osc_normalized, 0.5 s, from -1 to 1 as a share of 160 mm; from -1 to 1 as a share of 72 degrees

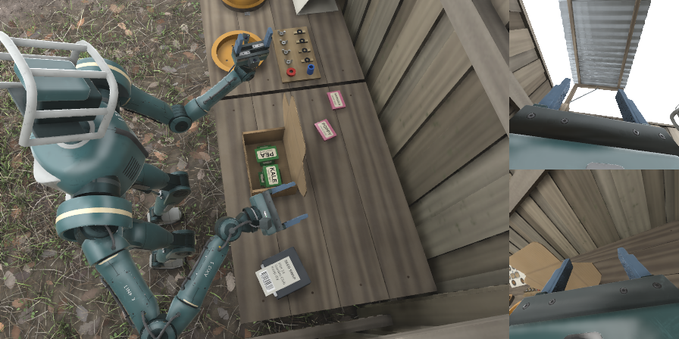R 574 -222 240, 95 27 -15, 22 -93 -29, 84. L 535 267 368, 15 -19 97, -97 -22 10, 84. Base. Camera 407 -508 1171, 7 39 -92, 99 -16 0

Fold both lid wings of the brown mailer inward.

[-0.028, 0.127, -0.304, -0.335, 0.286, 0.242, -0.52, 0.407, 0.207, -0.612, -0.098, 0.638, 0.086, -0.52, 0.000, 0.000, 0.000]
